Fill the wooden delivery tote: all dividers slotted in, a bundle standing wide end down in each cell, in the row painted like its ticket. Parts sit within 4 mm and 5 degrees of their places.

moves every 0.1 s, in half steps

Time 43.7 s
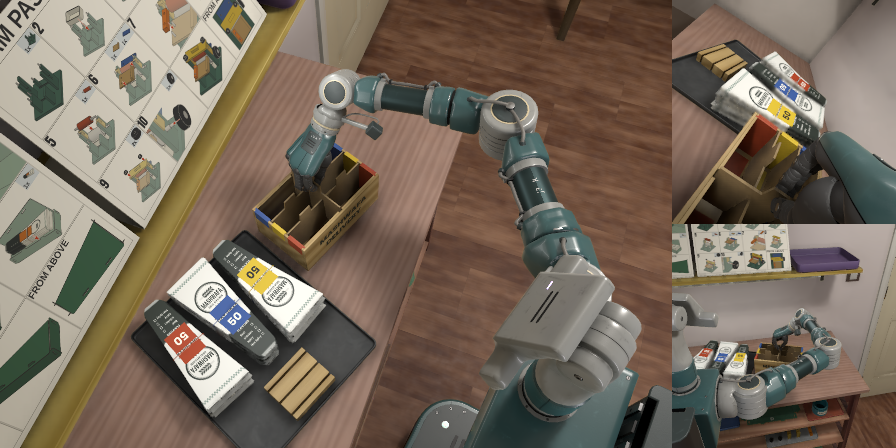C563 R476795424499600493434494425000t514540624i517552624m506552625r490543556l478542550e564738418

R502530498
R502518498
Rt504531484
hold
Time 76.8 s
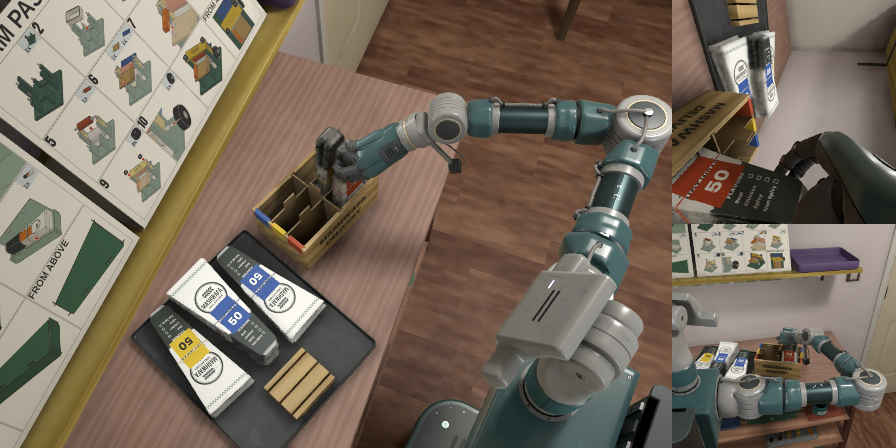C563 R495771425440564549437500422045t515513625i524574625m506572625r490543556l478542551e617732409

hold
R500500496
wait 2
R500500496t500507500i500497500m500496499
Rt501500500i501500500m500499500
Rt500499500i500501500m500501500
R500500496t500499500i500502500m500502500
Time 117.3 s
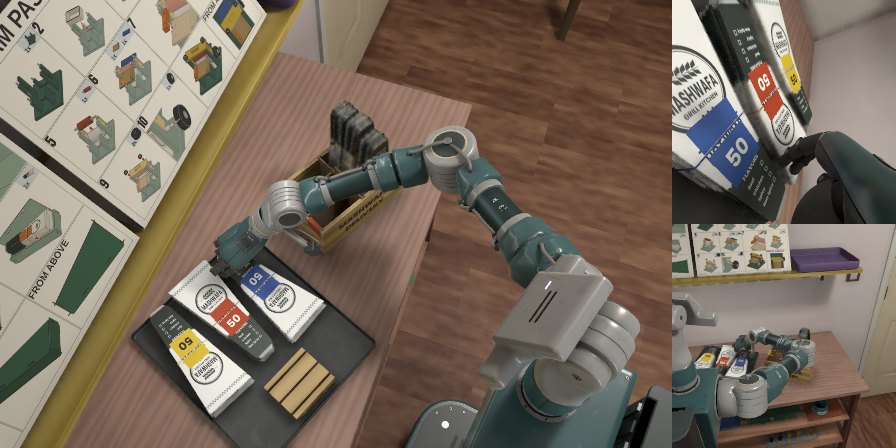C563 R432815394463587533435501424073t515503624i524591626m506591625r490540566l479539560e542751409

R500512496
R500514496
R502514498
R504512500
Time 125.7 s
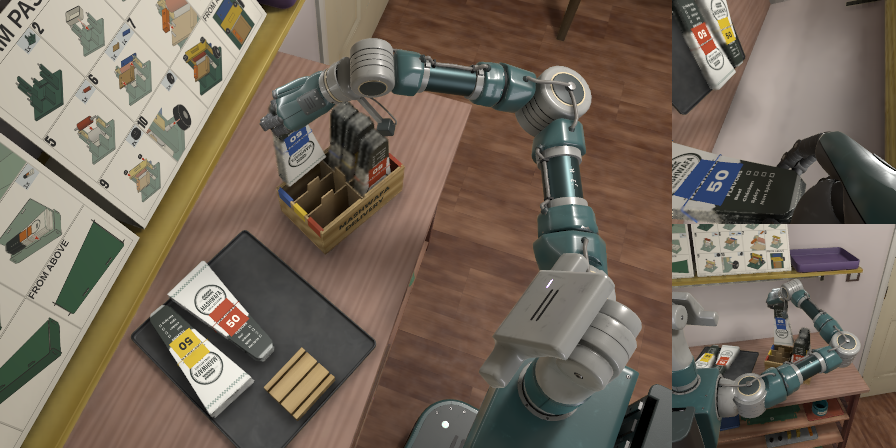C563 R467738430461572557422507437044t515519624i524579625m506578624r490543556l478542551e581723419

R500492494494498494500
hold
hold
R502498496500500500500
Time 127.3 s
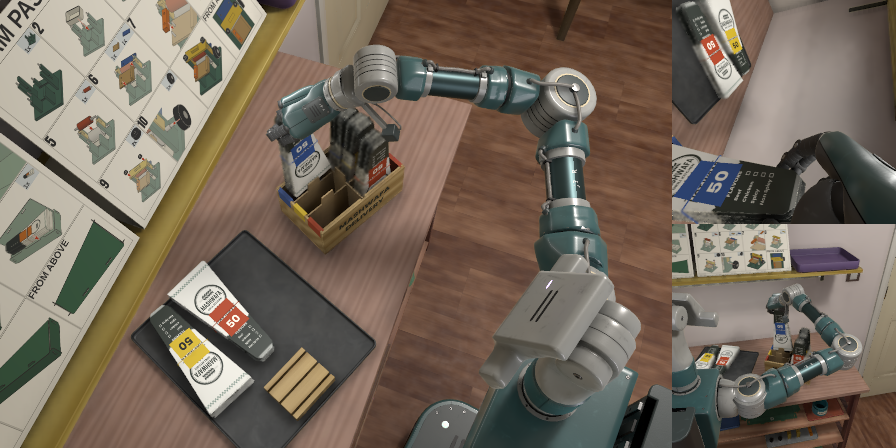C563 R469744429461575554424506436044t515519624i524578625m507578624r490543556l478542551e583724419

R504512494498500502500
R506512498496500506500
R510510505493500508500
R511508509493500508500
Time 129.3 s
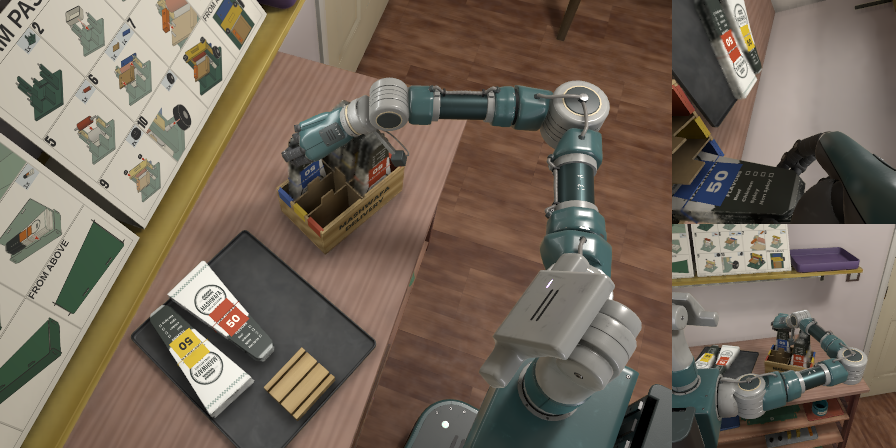C563 R472769432455575549424496436044t516519624i524578625m507578624r490543556l478542551e592732418

R500510496
hold
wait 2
R502502496t500507499i500496500m500498500
Rt501500500i500499500m500499500
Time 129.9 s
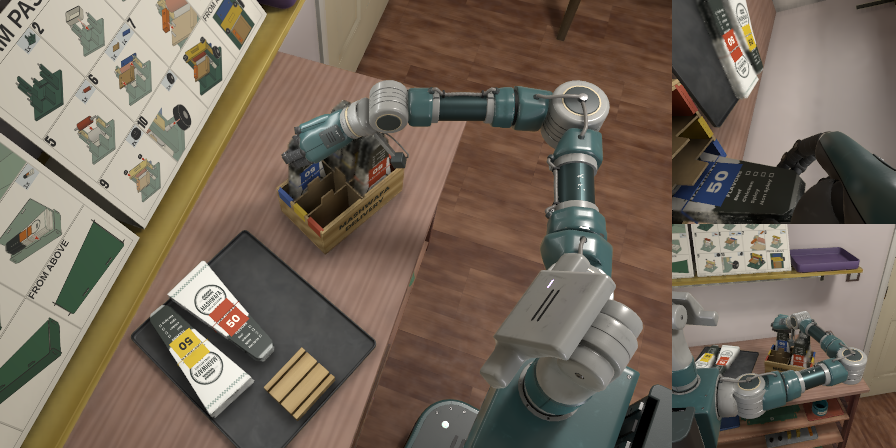C563 R472770432455575549424496436045t515519624i524579625m507578624r490543556l478542551e592732418

Rt500499500i500501500m500501500
R500502498t500498500i500502500m500501500
Rt500498500i500502500m500502500
R500496498t500497500i500503500m500503500
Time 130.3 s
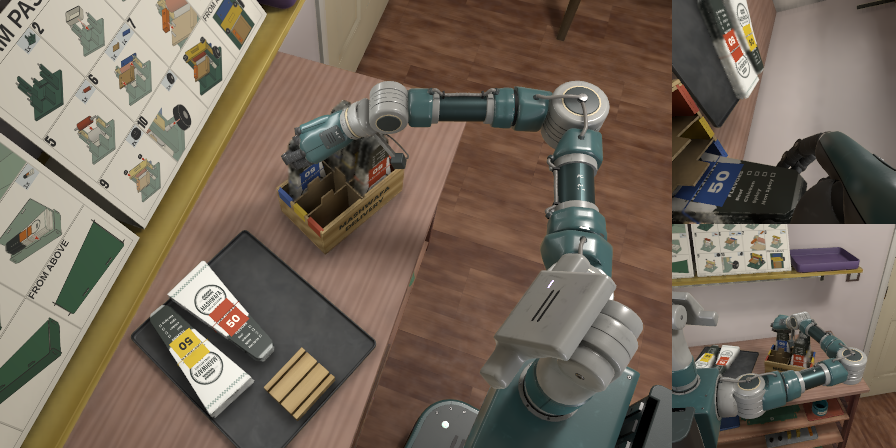C563 R472771432455575549424496436048t515517624i524581626m507580624r490543556l478542551e592732418

R502476496t500490500i500508500m500509500r500498503l500500502
R498454494t500487500i500510500m500512501r500499503l500499503
R489432485i500507500m500508501r500498507l501498506
R476422472498500500500m499502501
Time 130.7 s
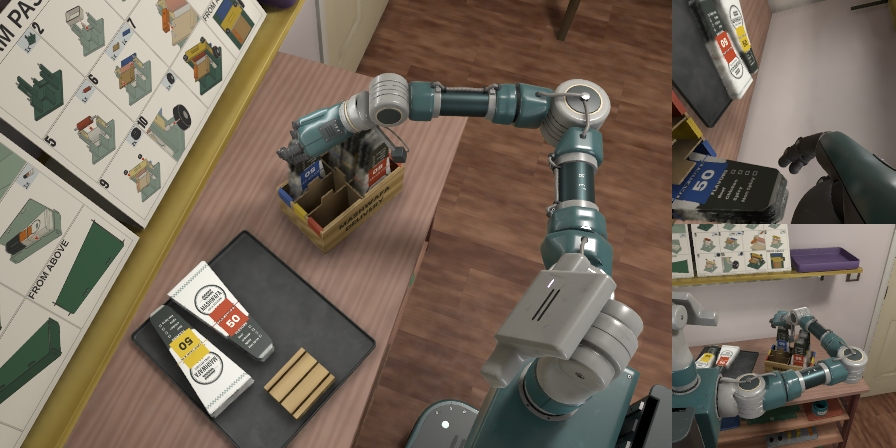C563 R472763431455575549423496436071t515505624i524591626m507592625r490542560l478540554e591731418

R452442448498500498500r500500504l500500503
R433474429496500496500t500499500m500499500r500500502l500500502e429482505
R421504420496498494500r500500502l500500502
R423516420498498496500
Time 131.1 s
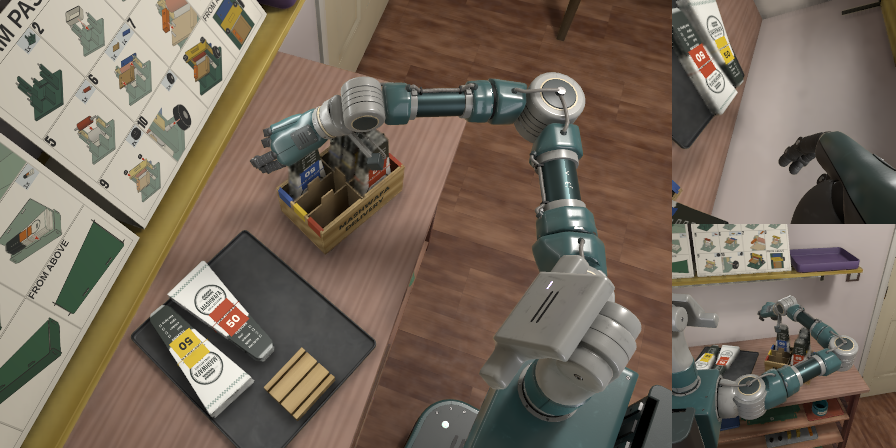C563 R459757419457577547424496436073t515503624i524591626m506591626r490541565l478540558e578728419

R427532423498498496500r500499501
R431544425496498496500
R433552429496498496500
R433558429496498496500
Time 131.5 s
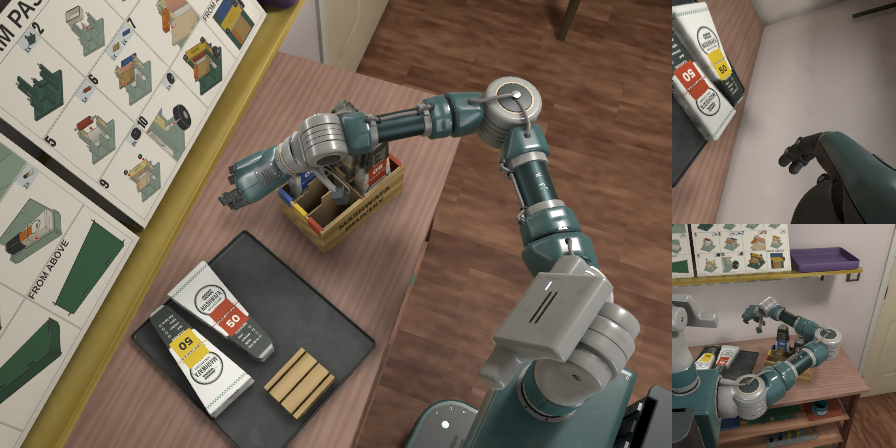C563 R444765405459580544424497435073t515503624i524591626m507591626r490540566l479540559e561729418

R435558429496498496500l500499501
R435558429496498496500e419516476
R435558431498498496500
R435558431498498496500
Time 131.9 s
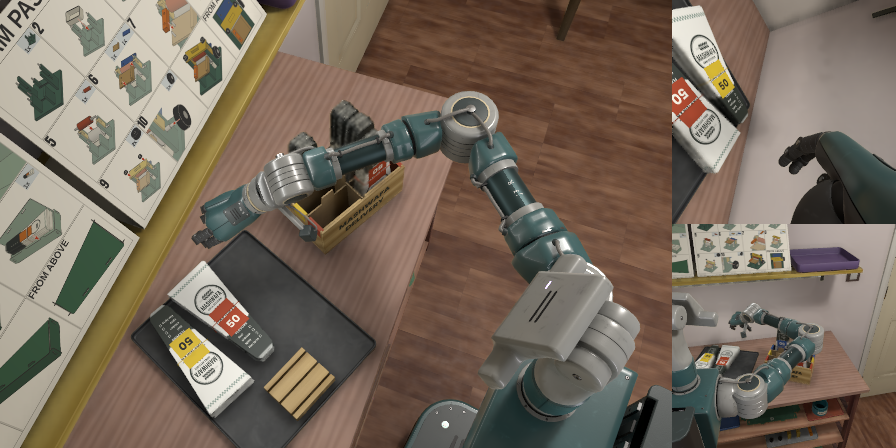C563 R430777391461582542425498434073t515503624i524591626m507591626r490540566l478539560e544732413

R437562431496498496500
R435558431496498496500
R435558431
R435558429498498496500e426526441
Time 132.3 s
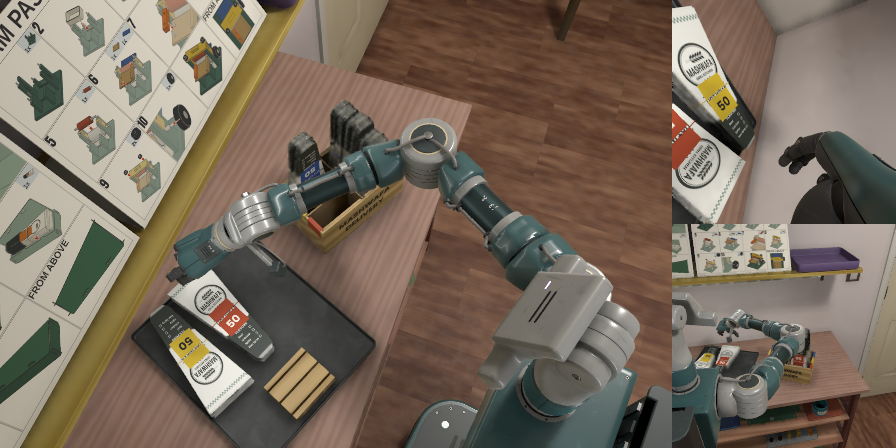C563 R417790378464584539426499433073t515503624i524591626m507591626r490540566l478539560e527739403

R435558431496498496500
R435556433496498496500
R442562438
R450560444498498498500
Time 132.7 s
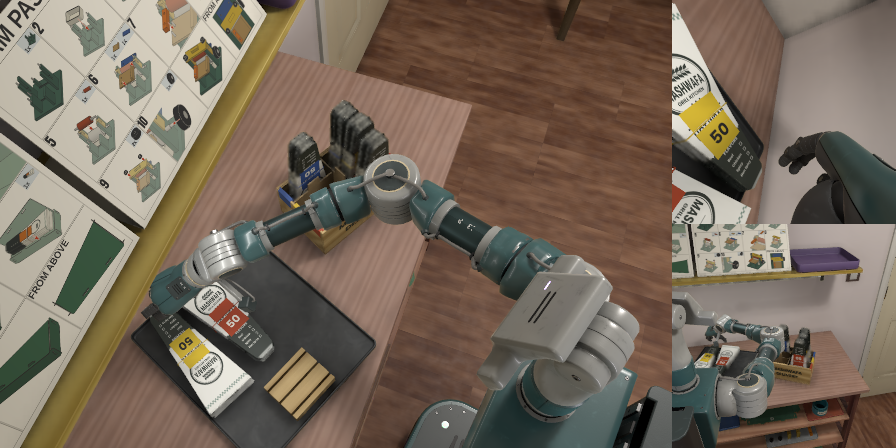C563 R403802365466587537426500432073t515503624i524591626m507591626r490540566l478539560e513745389

R465552459
R478538474
R493522487
hold
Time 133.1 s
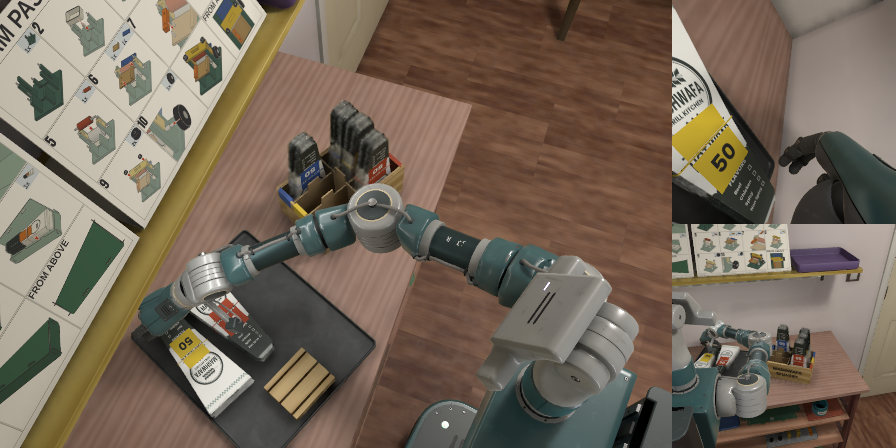C563 R398811359467587536427500432073t515503624i524591626m507591626r490540566l478539560e508751380

hold
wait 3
R502498498
R502498500
hold
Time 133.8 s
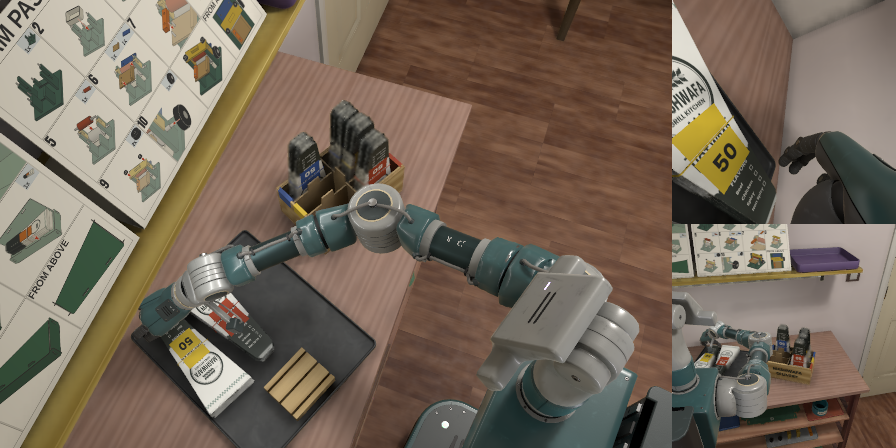C563 R398811359467587536427500432073t515503624i524591626m507591626r490540566l478539560e508751380

hold
hold
R499514492t500505500i500496500m500495500
R497530490
R497544490500498500500t500505500i500496500m500495500
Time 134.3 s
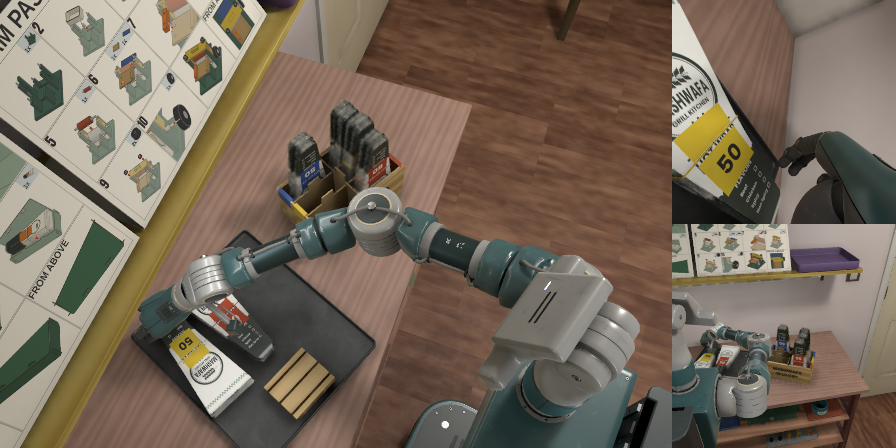C563 R398814358467587536427500432066t515506624i524588626m507587626r490540566l478539560e507752378

R498544494t500505500i500496500m500495500
R502536496502498500500i500496500m500495500
R502522498502498500500t500504500i500496500m500495500
Rt500504500i500496500m500495500
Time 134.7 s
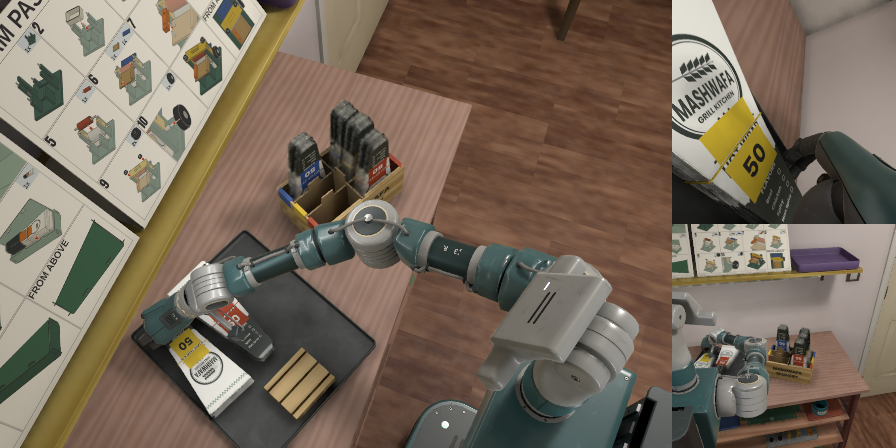C563 R397822358466587536428501431057t515511624i524583626m507581626r490540566l478539560e507757375

R502502498500498500500t500504500i500495500m500495500
R502498496t500504500i500495500m500494500
Rt500504500i500495500m500494500
Rt500499500i500495500m500499500
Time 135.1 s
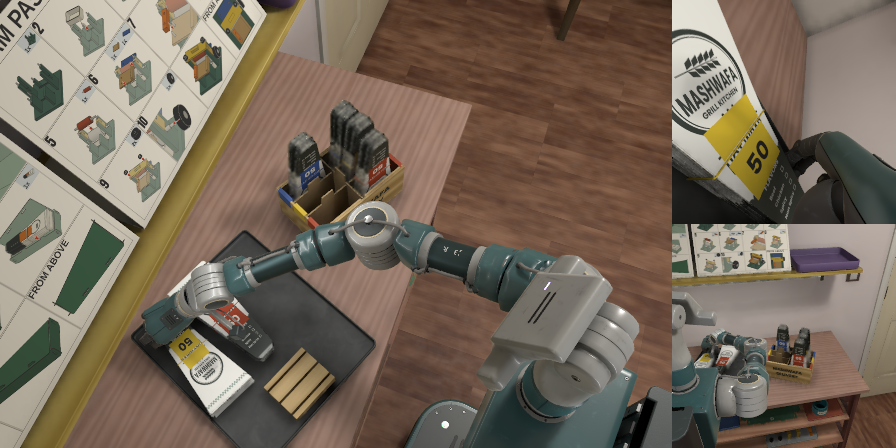C563 R397822358466587536429501430048t515513625i524578626m507575626r490540566l478539560e507757375

Rt500501500i500499500m500499499
Rt500506500i500498500m500497499r500500499l501501499
Rt500511499i500497499m500495499r500500497l501500497
Rl501501497
Rt501510499i499495499m500494499r500500497
R502496498r500500497l501500497
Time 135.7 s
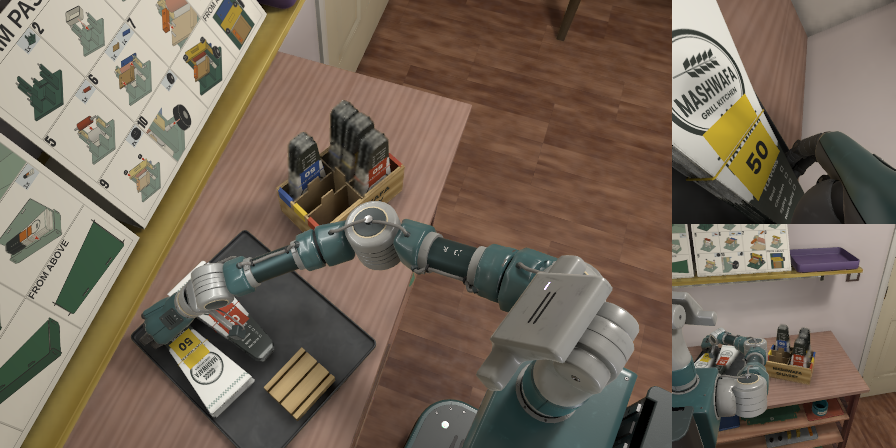C563 R397822358466587536429501430047t515515625i524577625m507575626r490540563l479540557e507757375

R502482498l500500498e498486504
R500460500r500500497l500500498
R500430500500500502500r500500497l500500498
R504408496
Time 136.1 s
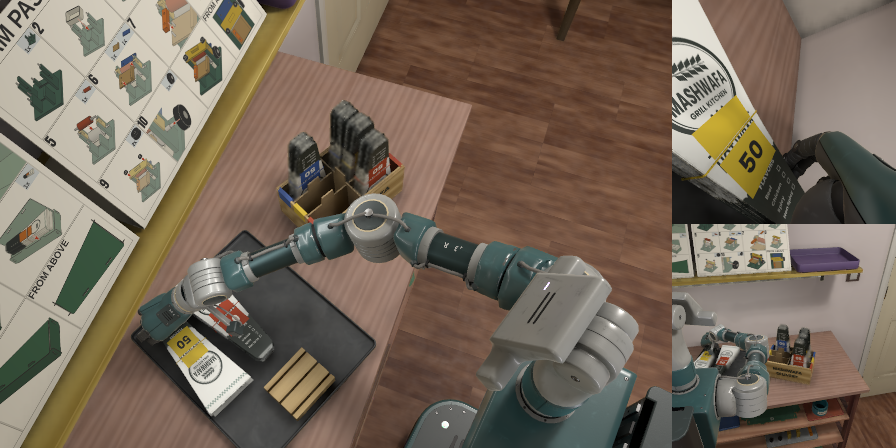C563 R397817358466587536429501430046t516514625i523577625m507575626r491540560l479540554e507753378

R511392487t500510499r500501498l500501498
R522388477e508438531
R535392464502500500500e510434531
R545400453t499510499r499501499l500501499e514440529
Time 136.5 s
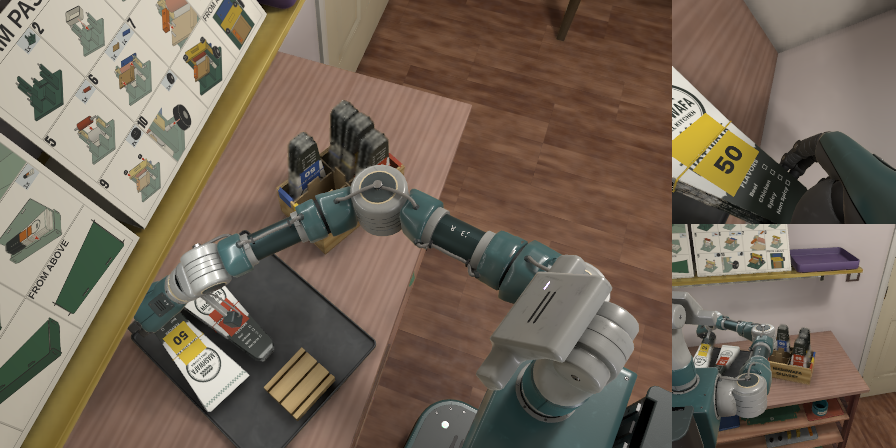C563 R400793355465586536429500430046t516514625i523577625m507574626r491541557l479541552e509740385

R556414442e518446527
R565424434
R571442429i500496500r500502499l500501499
R569456429500500500500
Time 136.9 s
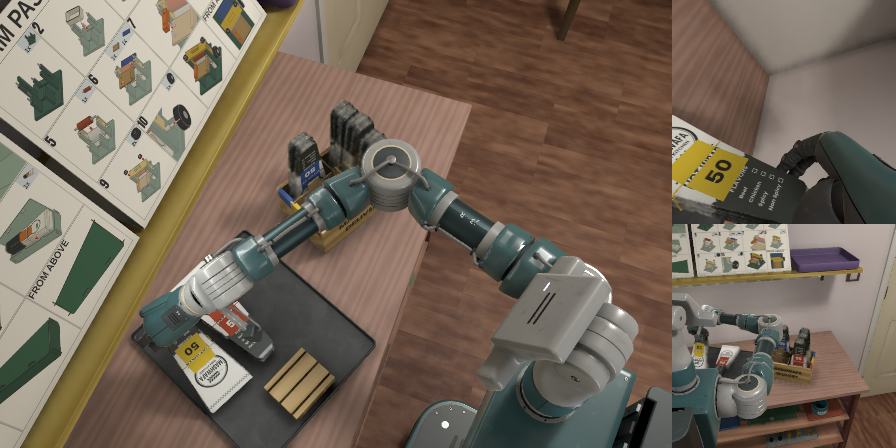C563 R413777342464586536429500430046t515514625i523576625m507574626r490542556l478542551e513730390

R556474442
R539486459
R522494477
R509498489
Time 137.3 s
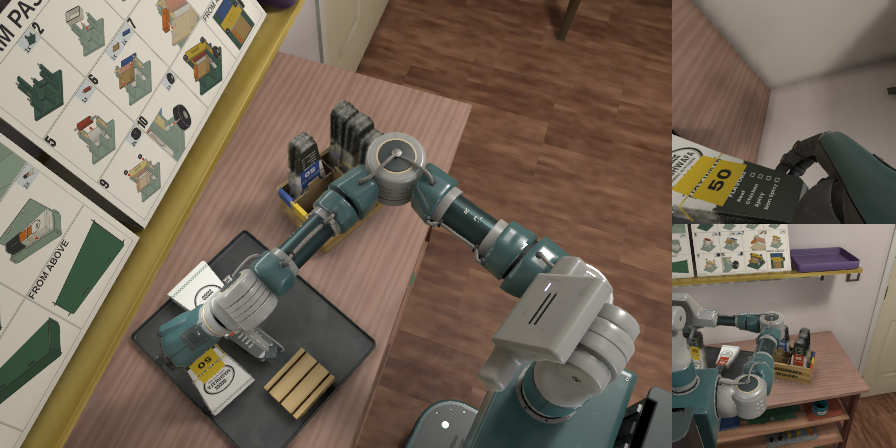C563 R421773334464586537428500430046t515514625i523576626m507574625r490543556l478542551e514728391

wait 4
R500502496
hold
hold
R500502496t502510499m499495499
hold
R500500496t502512498i500495499
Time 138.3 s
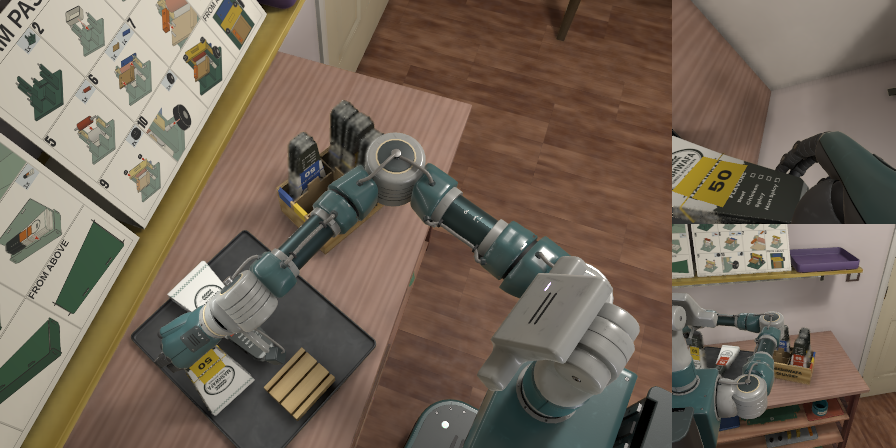C563 R421773333464586536428500430046t514514625i523576626m506574625r490543556l478542551e513728391

R502490496t502514498i500494499m500493498
R504476498502500500500
R508456505504500502500
R513444513e513466511
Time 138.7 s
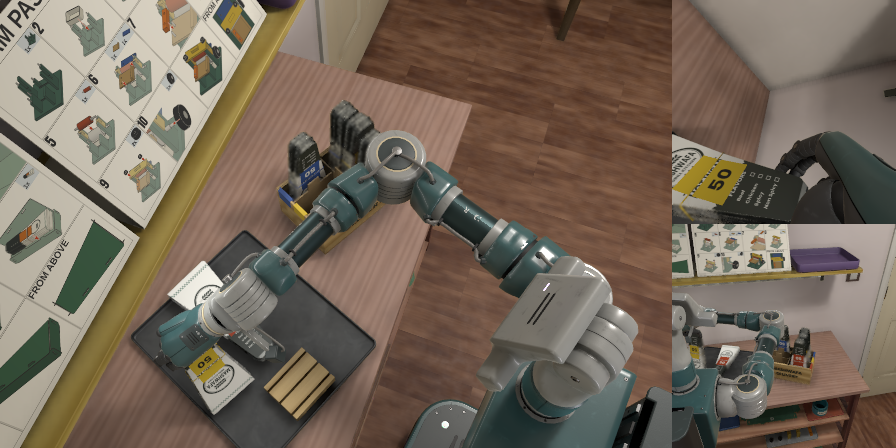C563 R422769334464585538429501430045t515515624i524576626m506574625r490543556l478542551e514726391

R522434526504500504500e525464522
R529432540506502506500e536464531
R538438557506502506500e551468542
R545446569506502506500
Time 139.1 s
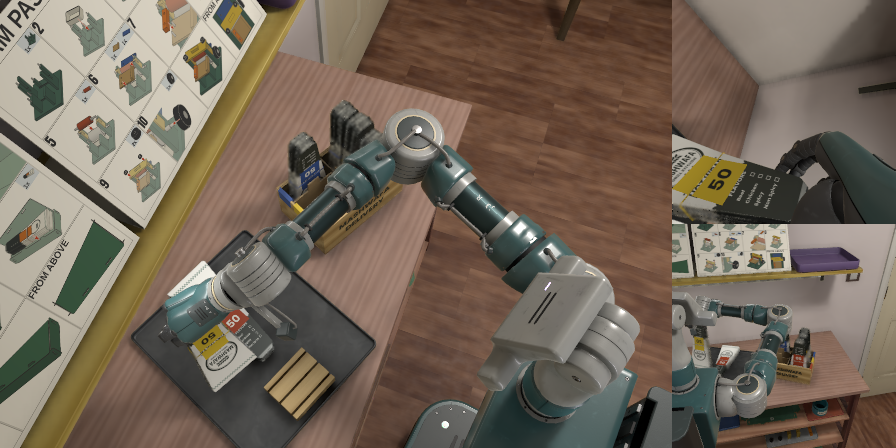C563 R427756342461583540428500431045t515515624i524576626m506574625r490543556l478542551e521718397

R550456582508500507500
R552464586508500507500
R554468588508502505500
R554468588508502505500
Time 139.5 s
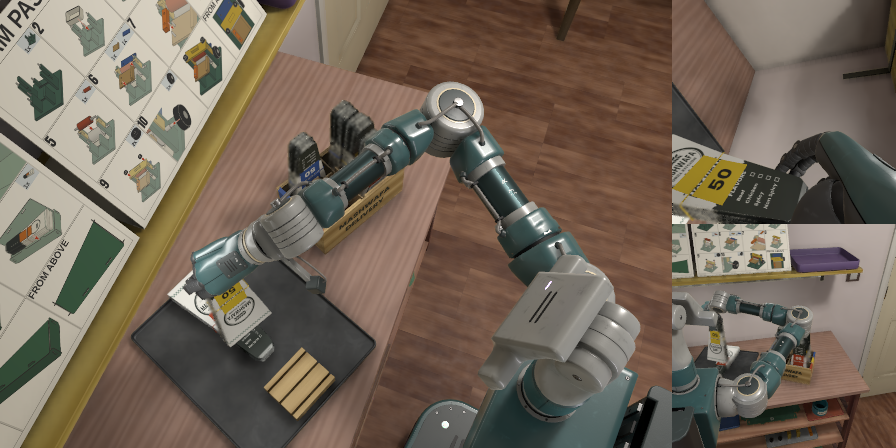C563 R438748360457579544428500431045t515515624i524576626m506574625r490543556l478542551e537717408

R554468588508502507500e589498540
R552470590508502507500e590498534
R554470590508502507500
R554472588510502507500
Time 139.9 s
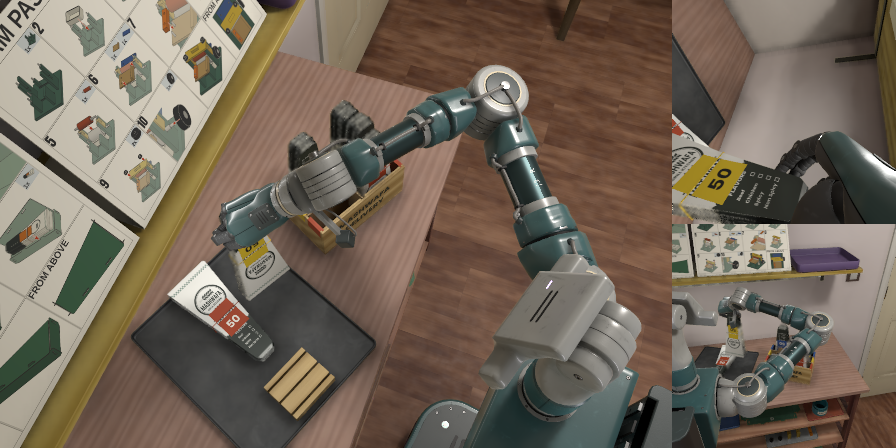C563 R449742379454574549427500432045t515515624i524576626m506574625r490543556l478542551e556717415

R558472586510502507500
R560476584508500507500
R566480583506500504500
R571488579506502504500
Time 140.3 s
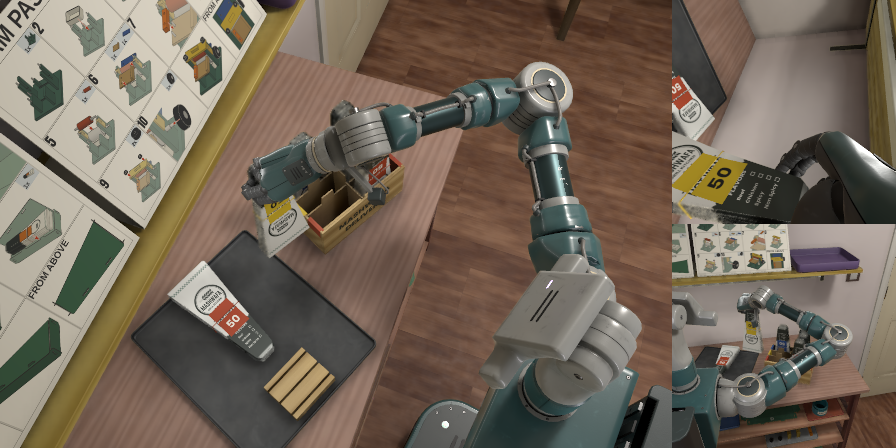C563 R461737397451569553427500432045t516515624i524576626m506574625r490543556l478542551e574720419

R573492573t499514498e594518499
R571494567504500502500e591514492
R564498557
R555500546
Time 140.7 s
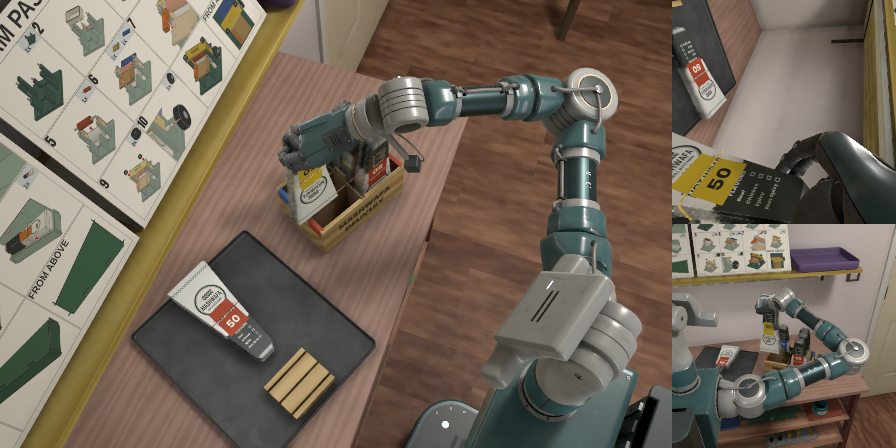C563 R474736411450567555427500432045t515515624i524576625m506574625r490543556l478542551e593724418

R538500533
R527500520
R513500509
R506498500500502500500
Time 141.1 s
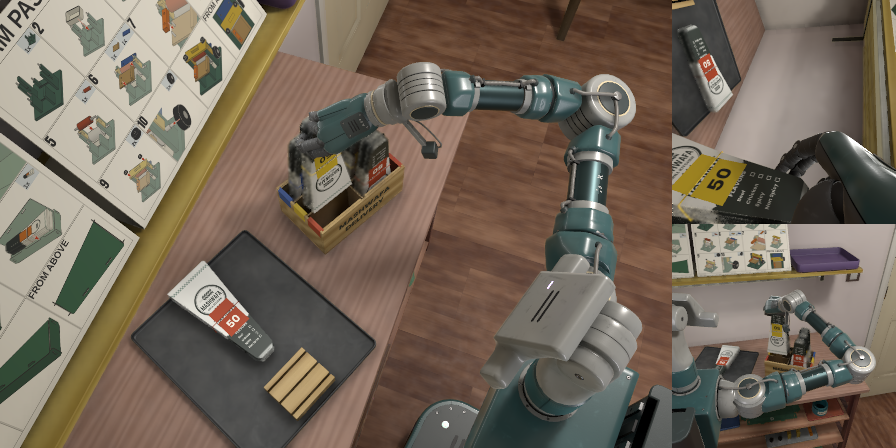C563 R482737417450567555427500432045t514515624i524576625m506574625r490543556l478542551e599726416

hold
hold
hold
hold
Rt502514498
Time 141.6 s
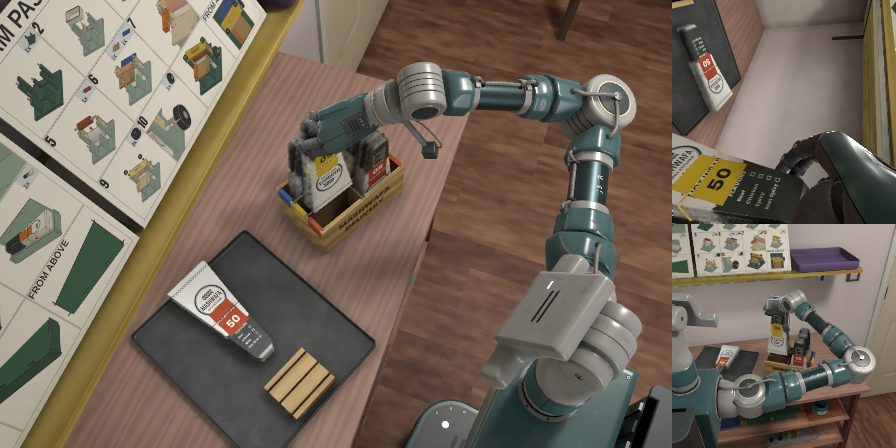C563 R482737417450567555426500433045t514515624i524576625m506574625r490543556l478542551e599726416

hold
hold
R498498498
R498498502
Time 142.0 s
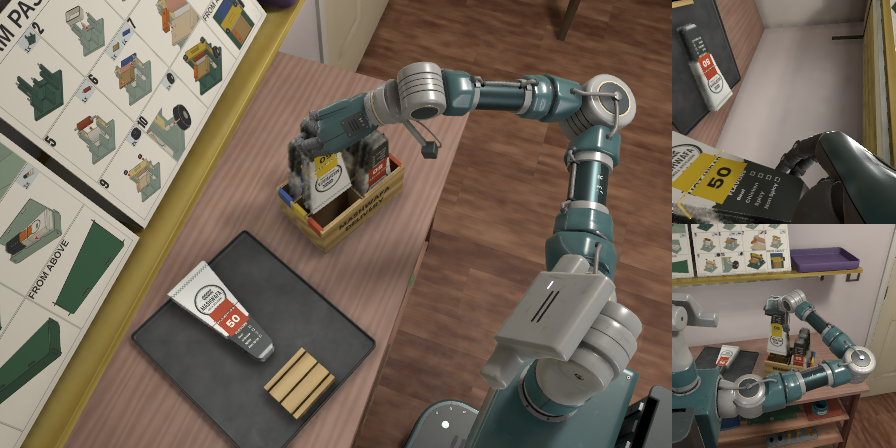C563 R481736418450567555426500433045t516515624i524576625m506574625r490543556l478542551e599726416

R498500504502498502500
R498502506502498504500
R495504508502498504500
R493504510502498504500
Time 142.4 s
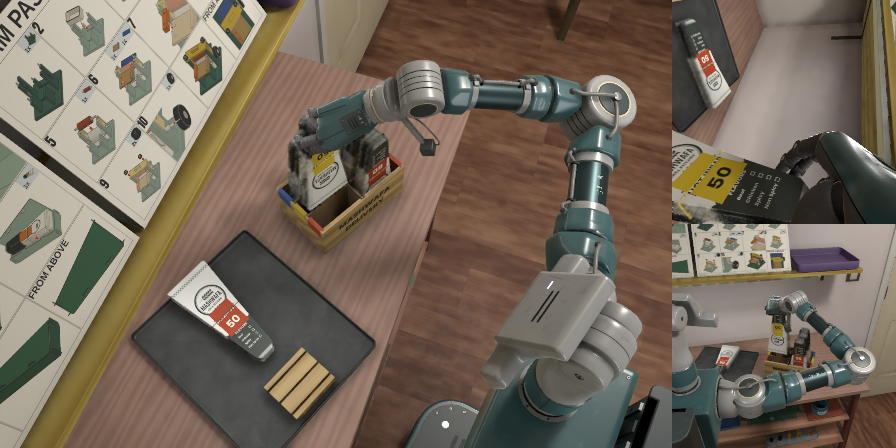C563 R481737419448566555427499432045t516515624i524576625m506574625r490543556l478542551e599726416

R493506508504498504500
R496508506
R498506504502500502500t499514498m500494499
R498504502
